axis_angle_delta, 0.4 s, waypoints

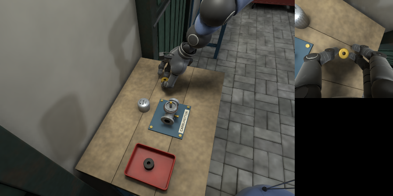R 811 -202 33, 45 1 -89, 43 -88 20, 34, tips 0 -26 177, 15 33 178, -15 26 180. Camera 589 299 599, 33 -52 -79, -89 -45 -8

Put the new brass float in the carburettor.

position: 0.0 0.0 0.0; gripper: 1.8; thumb: 0.0 0.1 -0.1; index: 0.0 0.0 0.0; middle: 0.0 -0.7 -0.2
